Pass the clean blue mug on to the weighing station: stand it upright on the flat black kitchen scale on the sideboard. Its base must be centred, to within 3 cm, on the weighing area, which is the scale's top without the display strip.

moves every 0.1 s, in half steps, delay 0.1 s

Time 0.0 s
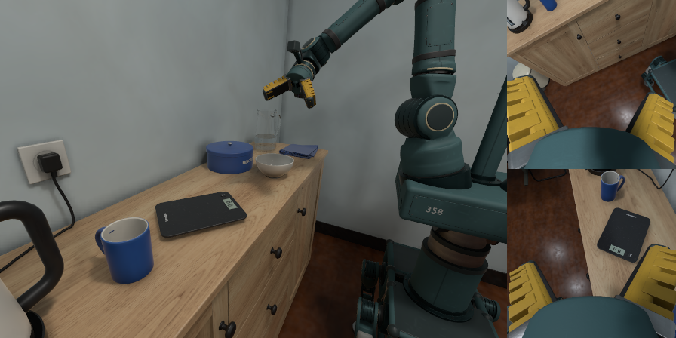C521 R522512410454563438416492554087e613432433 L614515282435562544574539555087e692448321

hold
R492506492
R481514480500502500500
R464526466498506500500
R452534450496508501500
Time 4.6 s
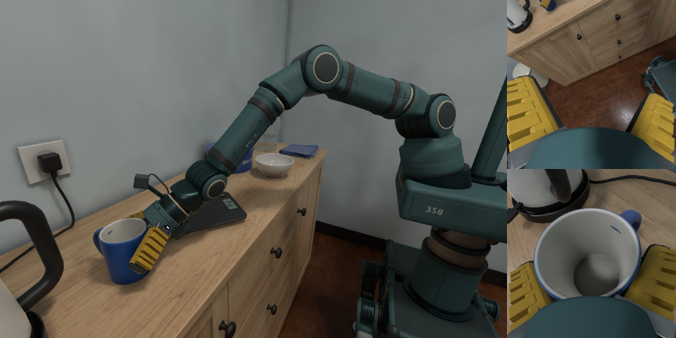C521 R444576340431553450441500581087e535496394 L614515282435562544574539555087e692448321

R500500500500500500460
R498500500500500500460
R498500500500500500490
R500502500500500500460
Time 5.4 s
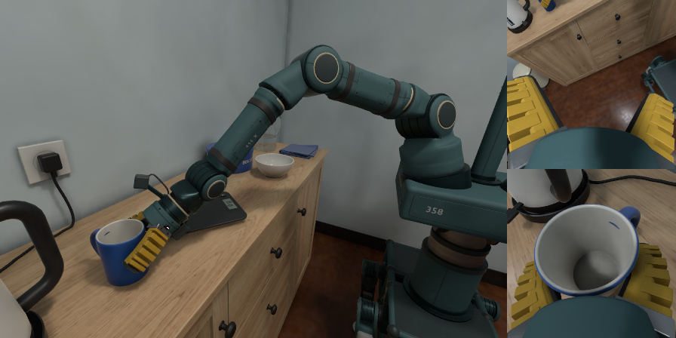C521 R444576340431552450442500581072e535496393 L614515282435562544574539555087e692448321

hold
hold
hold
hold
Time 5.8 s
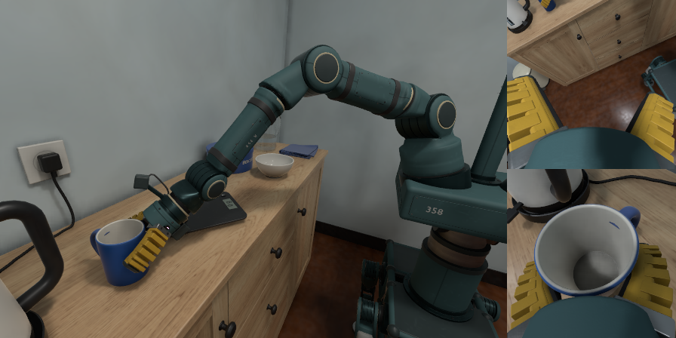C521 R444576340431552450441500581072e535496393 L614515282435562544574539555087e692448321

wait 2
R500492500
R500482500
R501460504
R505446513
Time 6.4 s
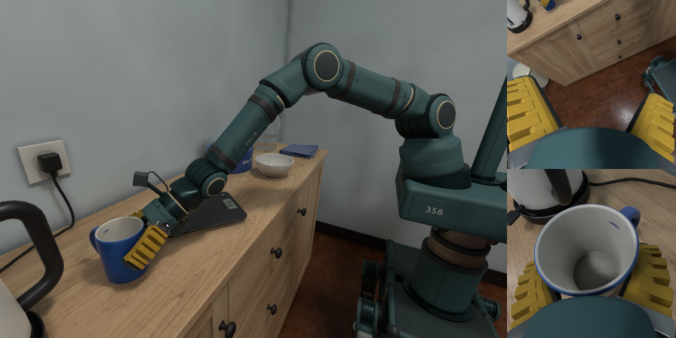C521 R444574340431553450442500581072e535495394 L614515282435562544574539555087e692448321

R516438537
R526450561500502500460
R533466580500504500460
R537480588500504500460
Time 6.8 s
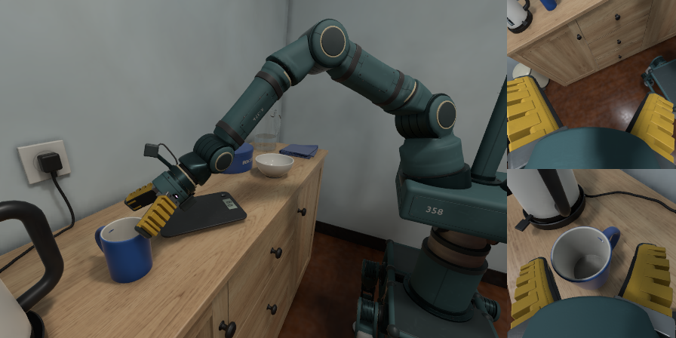C521 R447562349430552451442500582078e538483399 L614515282435562544574539555087e692448321

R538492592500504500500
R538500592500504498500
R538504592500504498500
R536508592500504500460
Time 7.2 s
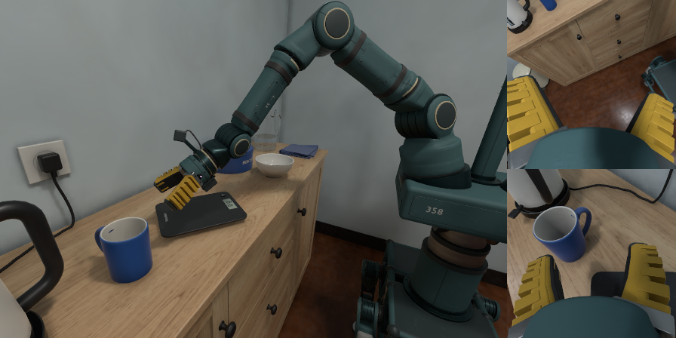C521 R455560368429552453445500584059e543472408 L614515282435562544574539555087e692448321

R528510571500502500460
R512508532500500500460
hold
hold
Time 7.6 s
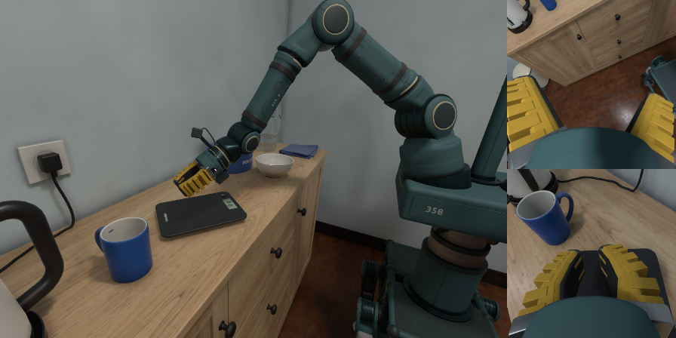C521 R460562380428552454446500584007e545469414 L614515282435562544574539555087e692448321

hold
R500494484500500500540
R498490461500498500540
R499484438500498500540
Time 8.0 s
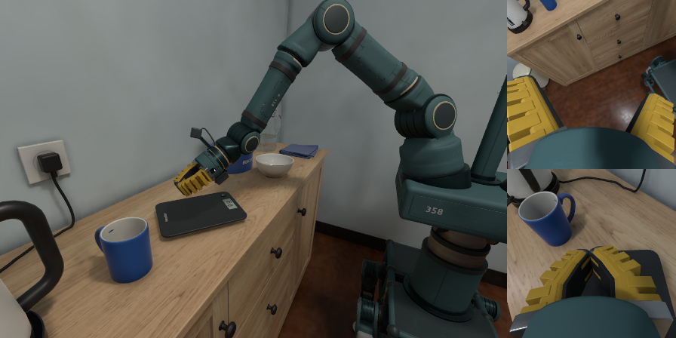C521 R460561377428552454446500584000e545469414 L614515282435562544574539555087e692448321

R498484426500498500540
R499486416500496500540
R497492416502496500540
R493498423500496500540
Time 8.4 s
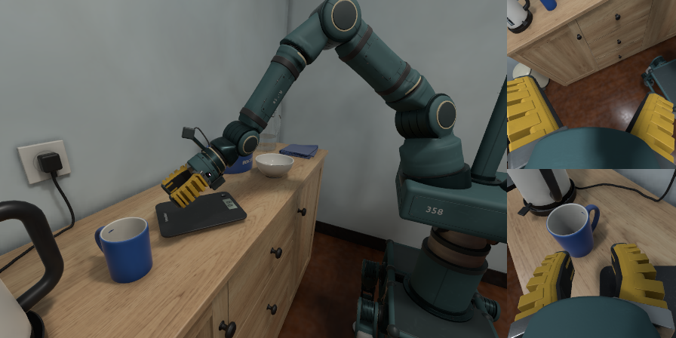C521 R459558361429552452444500583051e545469407 L614515282435562544574539555087e692448321

R487502439500498500525
R484506461
R484506477
R492506492
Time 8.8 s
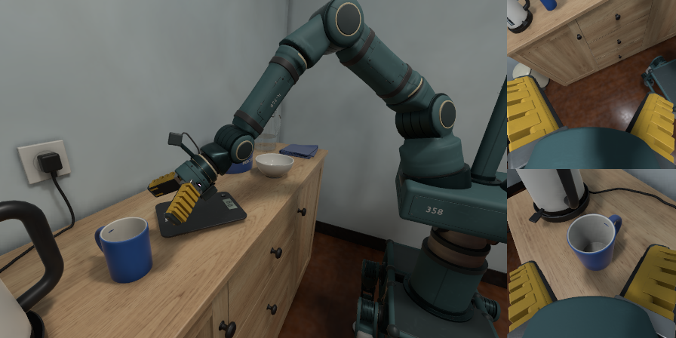C521 R457559350430552451443500582087e544472399 L614515282435562544574539555087e692448321

hold
hold
R492514494
R482532488
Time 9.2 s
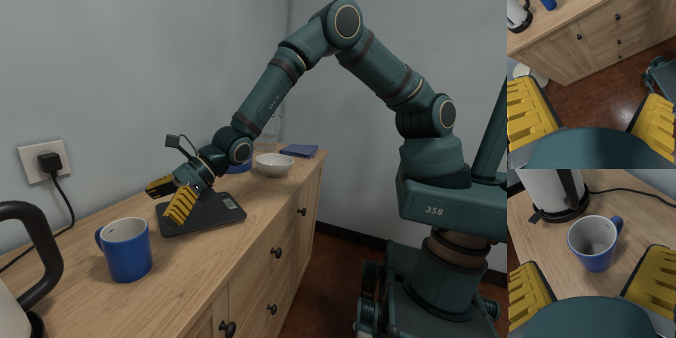C521 R456559349430552451443500582087e544473398 L614515282435562544574539555087e692448321

R475548482
R467552477
R465550476
R465544476
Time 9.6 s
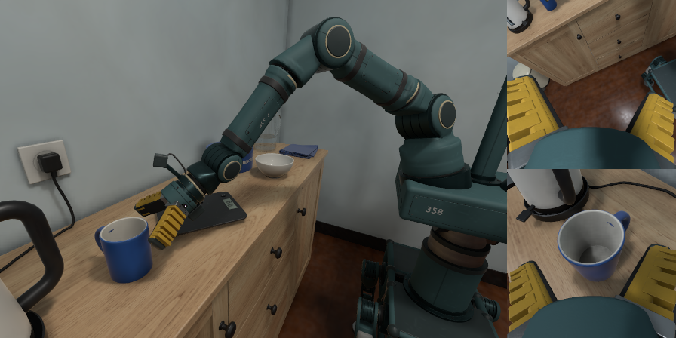C521 R450569345430552451443500582087e539483395 L614515282435562544574539555087e692448321

R470532479
R475520484
R481512488
R487506491
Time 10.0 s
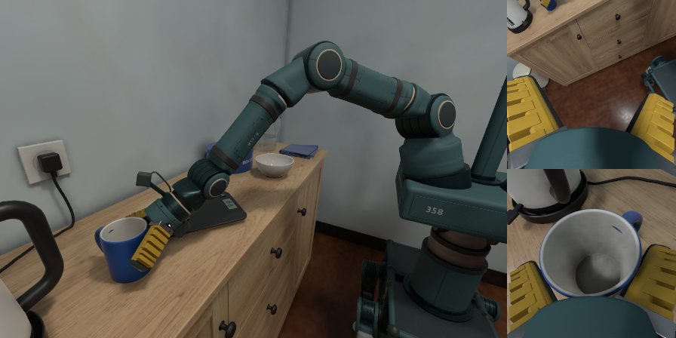C521 R444575341430552451443500582087e535494392 L614515282435562544574539555087e692448321

R494504493
hold
hold
R500500500500500500490
R500500498500500500490
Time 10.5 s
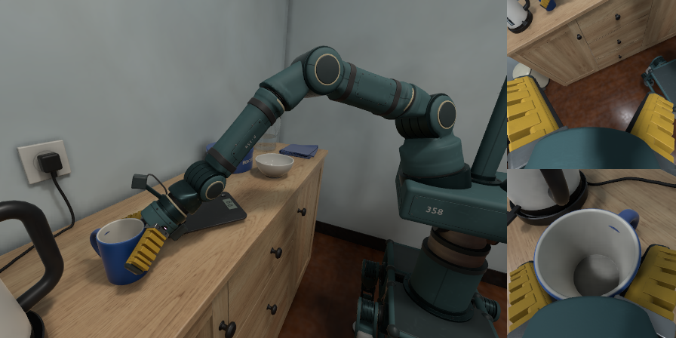C521 R443576340430552451443500582087e535496392 L614515282435562544574539555087e692448321

R500500498500500500490
hold
hold
R500500500500500500460
R500500500500500500490
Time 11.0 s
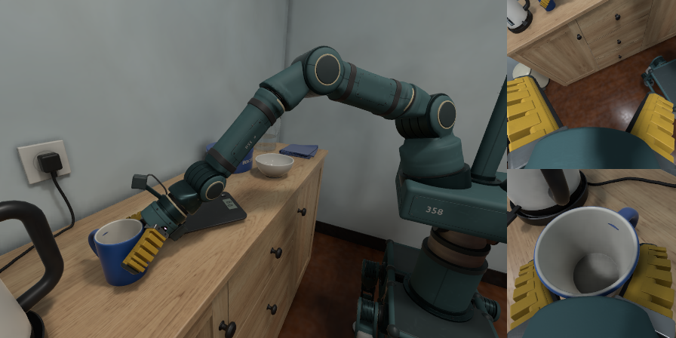C521 R443576340430552451443500582076e535496392 L614515282435562544574539555087e692448321

R498500500500500500490
R498500500500500500490
R500500500500500500490
hold
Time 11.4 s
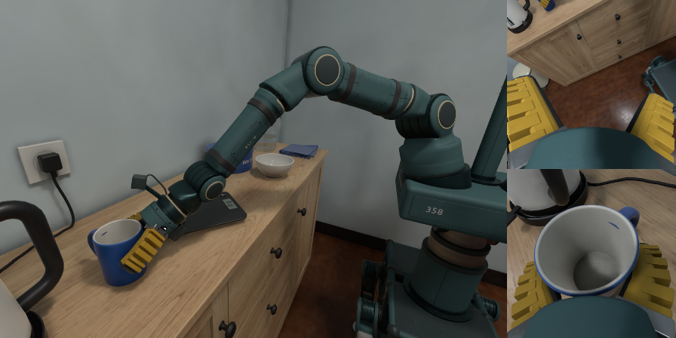C521 R442576340430552451443500582072e535496392 L614515282435562544574539555087e692448321

hold
hold
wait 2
R500492500
R500484500
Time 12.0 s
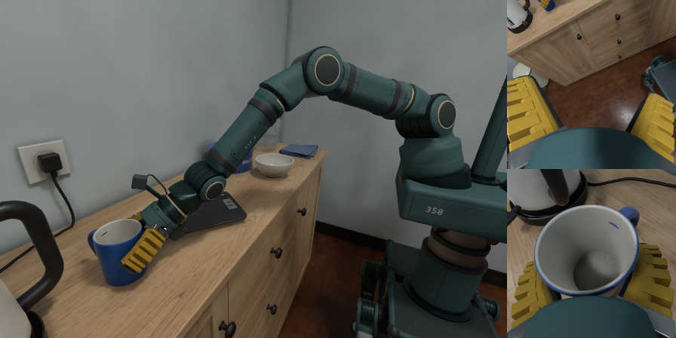C521 R443576340430552451443500582072e535496392 L614515282435562544574539555087e692448321

R500474500
R500470500
R500470500
R500474500
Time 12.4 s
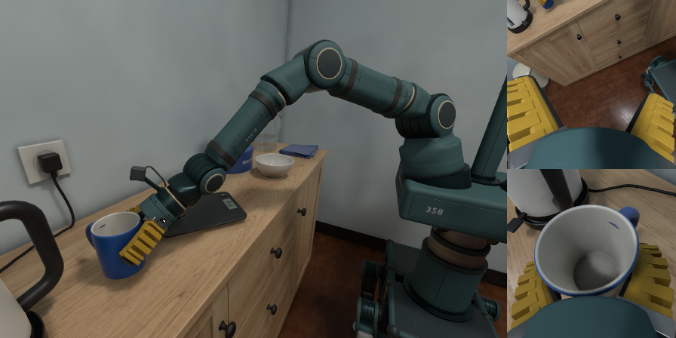C521 R442571340430552451443500582072e536493393 L614515282435562544574539555087e692448321

R500484500
hold
hold
R503486505
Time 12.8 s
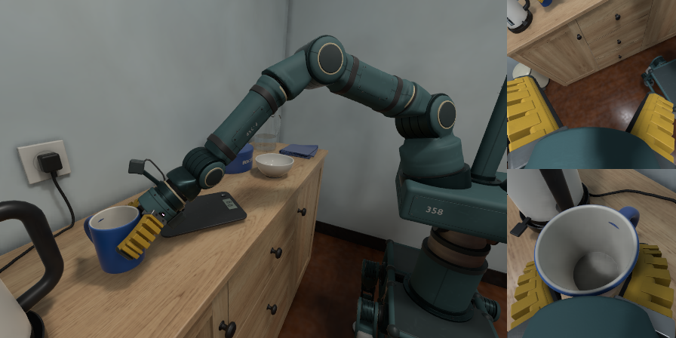C521 R442569340430552451443500582072e536491393 L614515282435562544574539555087e692448321

R507476513
R514472531
R524478552500502500500e509458535
R529484573
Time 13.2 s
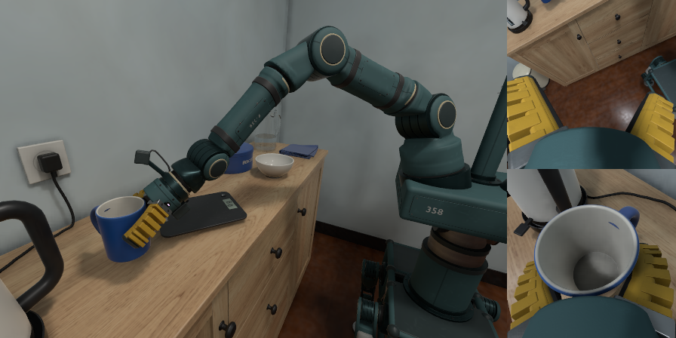C521 R445565344430552451443500582072e537487396 L614515282435562544574539555087e692448321

R537488588500502500500
R540494593500502500500
R540498593500504500500
R538502593
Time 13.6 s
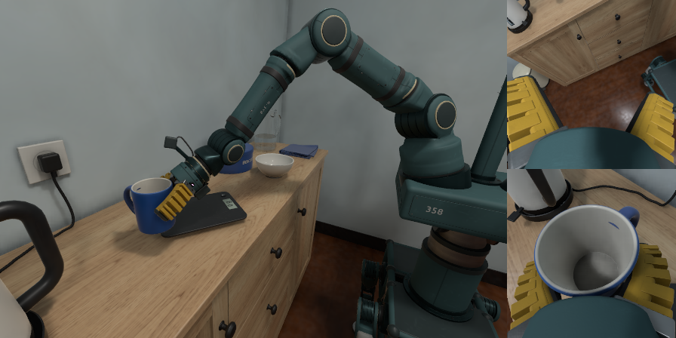C521 R452563362429552453445500583072e540477405 L614515282435562544574539555087e692448321

R540504591500502500500
R537508588
R531510575500502500500
R525518558
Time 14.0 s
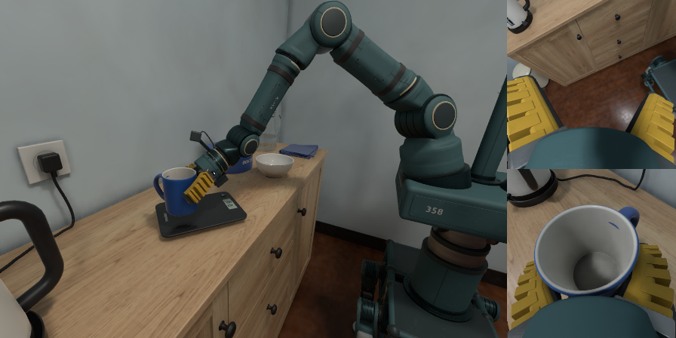C521 R460564381428552454446500584072e543470414 L614515282435562544574539555087e692448321

R519524543
R510524524
R502518510
R500510502
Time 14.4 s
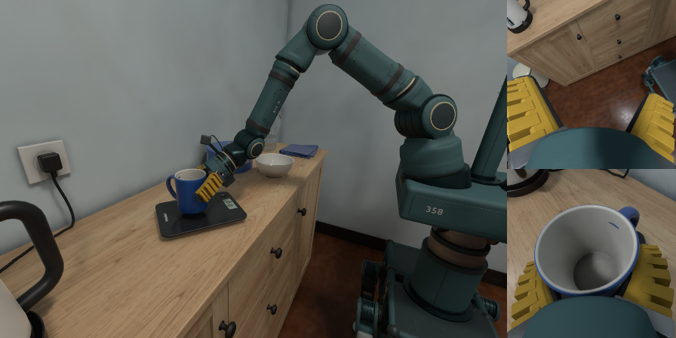C521 R463568389428552454447500585072e543471418 L614515282435562544574539555087e692448321

hold
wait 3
R500500500
R500506500
R502510500
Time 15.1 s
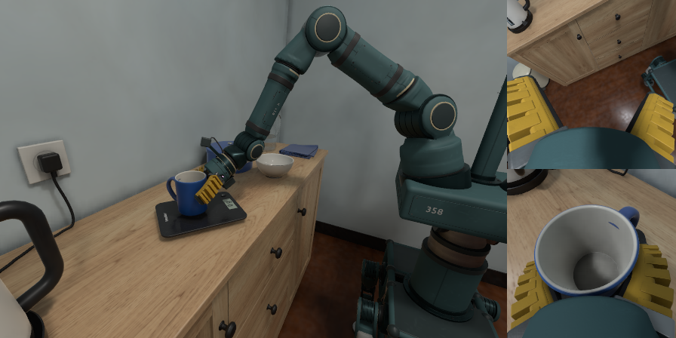C521 R463569389428552454447500585072e542472418 L614515282435562544574539555087e692448321

R502510501
R500508502
R500506502
R500504500
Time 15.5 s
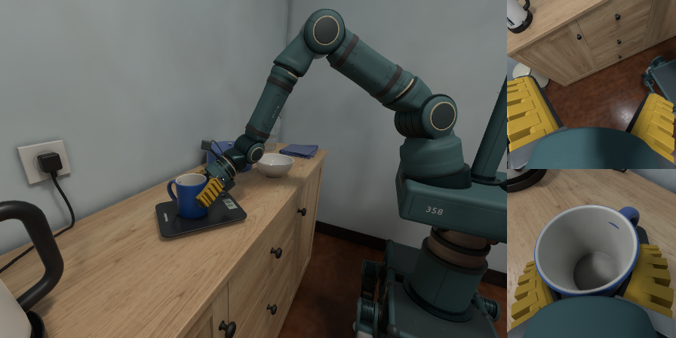C521 R463572389428552454447500585072e541474417 L614515282435562544574539555087e692448321

R500498500
hold
hold
hold
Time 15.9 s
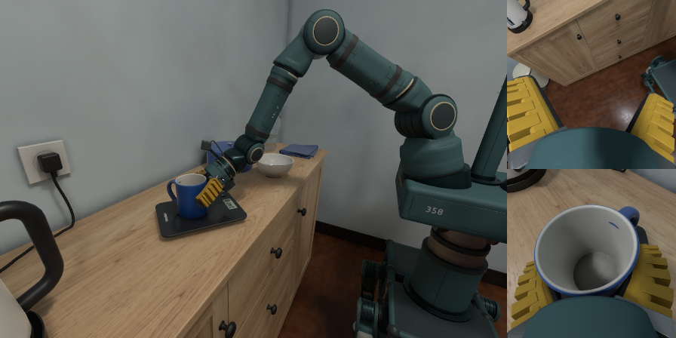C521 R463572389428552454447500585072e541474418 L614515282435562544574539555087e692448321

hold
hold
R502500500500500500512
hold
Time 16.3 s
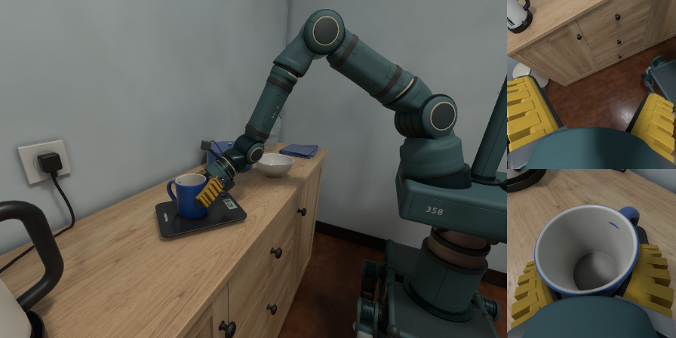C521 R463572389428552454447500585072e541474417 L614515282435562544574539555087e692448321

hold
R500500500
hold
hold
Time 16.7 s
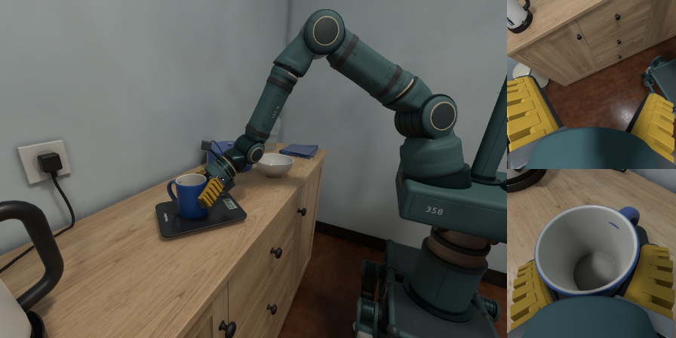C521 R463572389428552454447500585086e541474417 L614515282435562544574539555087e692448321

R505498503
R515494511
R529484517
R542472526
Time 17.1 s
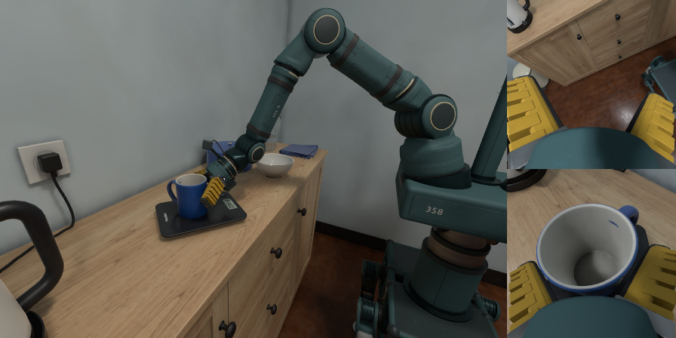C521 R465571390428552454447500585087e542473418 L614515282435562544574539555087e692448321

R549458531
R553446532
R553440530
R544442528
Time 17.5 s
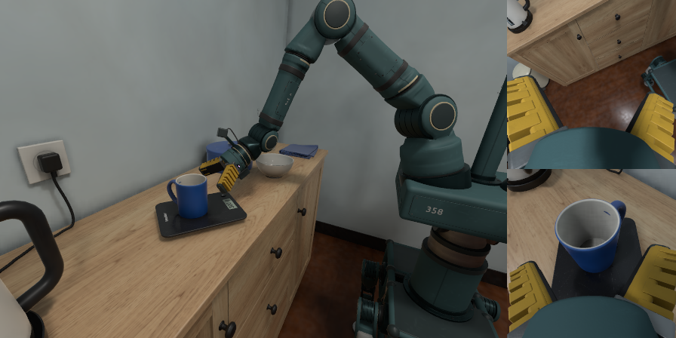C521 R475563396427552455447500585087e550463422 L614515282435562544574539555087e692448321

R535450522
R525460516
R515474509
hold
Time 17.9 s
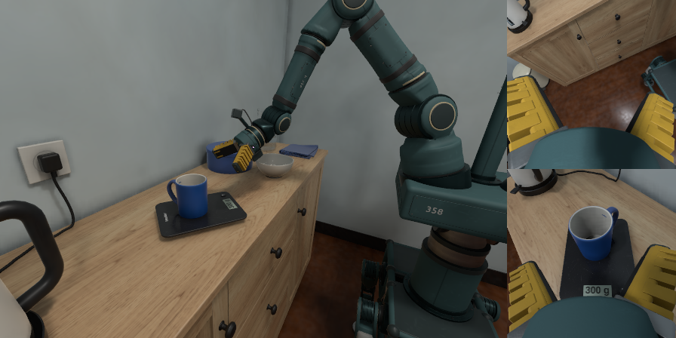C521 R483552401427552455447500585087e560453426 L614515282435562544574539555087e692448321

R500498502
hold
hold
hold
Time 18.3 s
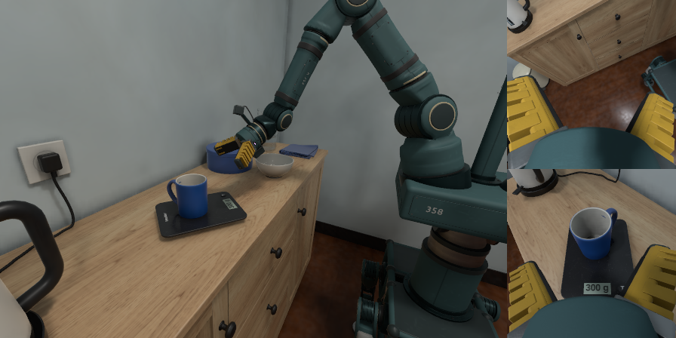C521 R483550401428552454447500585087e561452426 L614515282435562544574539555087e692448321

hold
hold
hold
hold
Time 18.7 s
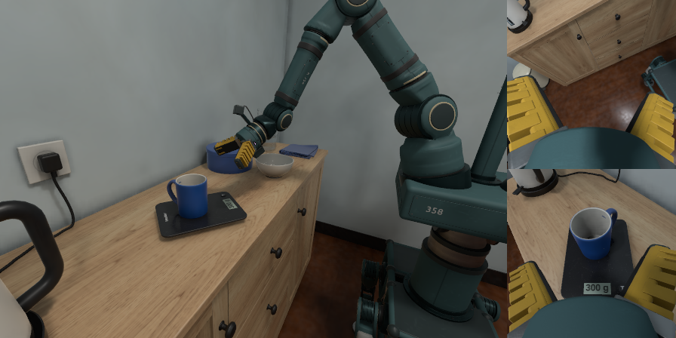C521 R483550401428552454447500585087e561452426 L614515282435562544574539555087e692448321

hold
hold
hold
hold
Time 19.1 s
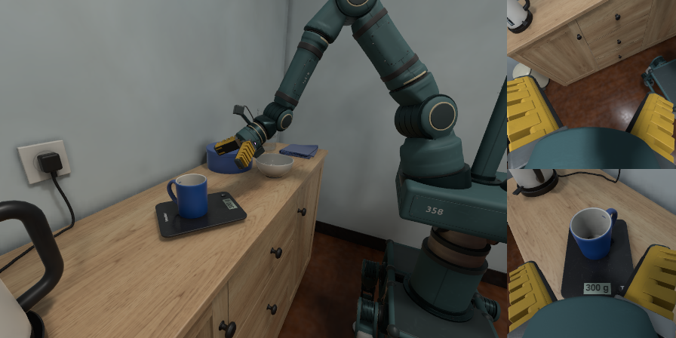C521 R483550401428552454447500585087e561452426 L614515282435562544574539555087e692448321

done
